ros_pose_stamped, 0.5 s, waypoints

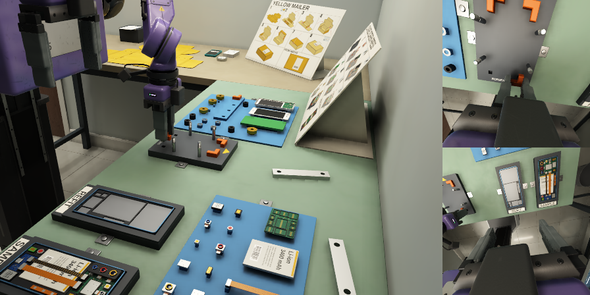R 380 -272 259, 0 0 -100, 0 -100 0, 94. L 393 -10 47, 0 0 -100, 1 -100 0, 24. Base. Camera 768 -700 411, -28 84 -46, 94 34 4
right_pose: {position: {x: 0.3804, y: -0.2721, z: 0.2594}, orientation: {x: -1.000, y: 0.001, z: 0.000, w: 0.000}}
right_gripper: {position: 0.0940}
left_pose: {position: {x: 0.3933, y: -0.0101, z: 0.0465}, orientation: {x: 1.000, y: 0.006, z: -0.002, w: 0.000}}
left_gripper: {position: 0.0240}
base: {forward: 0.0000, left: 0.0000, turn_left: 0.000}

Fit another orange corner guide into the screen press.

right_pose: {position: {x: 0.3805, y: -0.2722, z: 0.2594}, orientation: {x: -1.000, y: 0.001, z: 0.000, w: 0.000}}
left_pose: {position: {x: 0.3934, y: -0.0095, z: 0.0282}, orientation: {x: 1.000, y: 0.006, z: -0.001, w: 0.001}}
left_gripper: {position: 0.0000}
base: {forward: -0.0001, left: 0.0000, turn_left: 0.000}
